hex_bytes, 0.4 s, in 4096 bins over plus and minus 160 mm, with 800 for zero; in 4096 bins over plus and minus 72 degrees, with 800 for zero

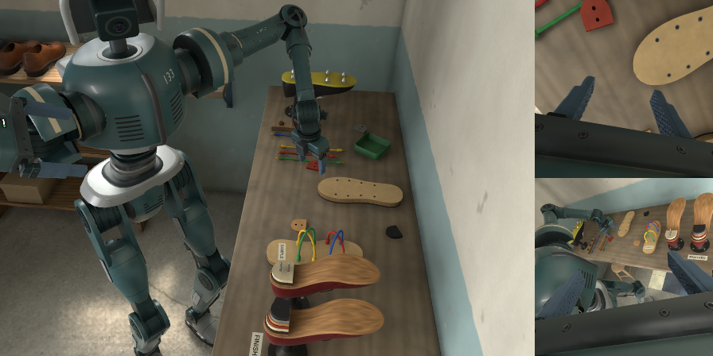R -324 465 633, 71 50 50, 38 33 -86, 110. L 139 920 1137, 13 98 14, 67 2 -74, 75. Base. Camera 1809, 0 65 76, 100 0 0

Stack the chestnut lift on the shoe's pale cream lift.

800800800800800800000B475A7A2B89888B594524800800800
